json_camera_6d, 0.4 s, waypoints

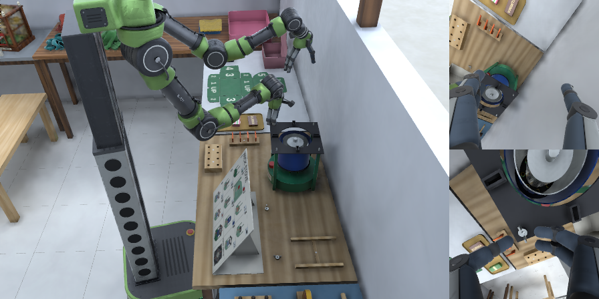R 223 -127 1776, 4 76 65, -37 62 -70, 30, tips 0 -24 130, 12 23 131, -12 23 131. L 342 -383 1779, 4 76 65, 88 -33 34, 126, tips 0 72 146, 12 -72 148, -12 -72 147. Base. Camera 1327, -4 -76 -65
{"right": {"position": [0.223, -0.127, 1.776], "rotation": [0.929, 0.213, -0.303, -0.368, 0.616, -0.697], "gripper": 0.030, "thumb": [0.000, -0.024, 0.130], "index": [0.012, 0.023, 0.131], "middle": [-0.012, 0.023, 0.131]}, "left": {"position": [0.342, -0.383, 1.779], "rotation": [-0.474, -0.556, 0.682, 0.880, -0.332, 0.341], "gripper": 0.126, "thumb": [0.000, 0.072, 0.146], "index": [0.012, -0.072, 0.148], "middle": [-0.012, -0.072, 0.147]}, "base": [0.000, 0.000, 0.000]}

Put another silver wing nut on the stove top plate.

{"right": {"position": [0.222, -0.124, 1.761], "rotation": [0.929, 0.213, -0.303, -0.368, 0.616, -0.697], "gripper": 0.030, "thumb": [0.000, -0.024, 0.130], "index": [0.012, 0.023, 0.131], "middle": [-0.012, 0.023, 0.131]}, "left": {"position": [0.331, -0.379, 1.776], "rotation": [-0.467, -0.559, 0.685, 0.884, -0.326, 0.336], "gripper": 0.111, "thumb": [0.000, 0.063, 0.146], "index": [0.012, -0.062, 0.146], "middle": [-0.012, -0.061, 0.146]}, "base": [0.000, 0.000, 0.000]}
